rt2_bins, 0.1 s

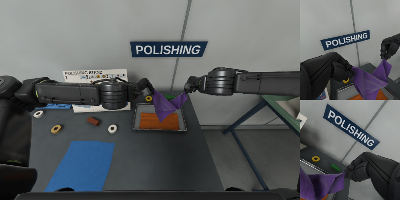R 493 -180 293, 20 14 -97, 98 -13 18, 0, tips 12 33 105, 19 43 106, 2 41 106, -11 38 102, -23 39 92. L 454 -12 319, 19 -56 -81, -97 1 -24, 0, tips 13 -39 104, 19 -46 107, 4 -37 104, -11 -38 102, -23 -40 91. Base. Head 0 48. Camera 133 -1 629, 67 0 -74, 0 -100 0

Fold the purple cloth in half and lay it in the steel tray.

0 127 131 117 134 130 131 255 128 128 128 128 128 128 128 128 128 128 128 128 128 128 128 130 131 140 140 123 131 255 128 128 128 128 128 128 128 128 128 128 128 128 128 128 128 128 128 128 128 128
